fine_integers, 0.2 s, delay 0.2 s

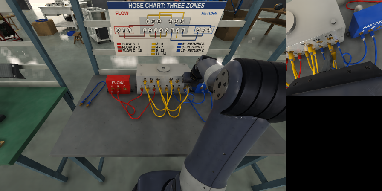R 584 -124 143, 48 -1 -87, -3 -100 0, 15. Base. Head 0 44. Camera 23 153 585, 72 0 -69, 0 -100 0
58424,-12374,14302,30344,-455,7847,1465,0,0,0,-19,7616

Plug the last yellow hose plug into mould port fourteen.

60136,-12509,12453,30400,75,7990,0,-3,-6,-1,-37,7625
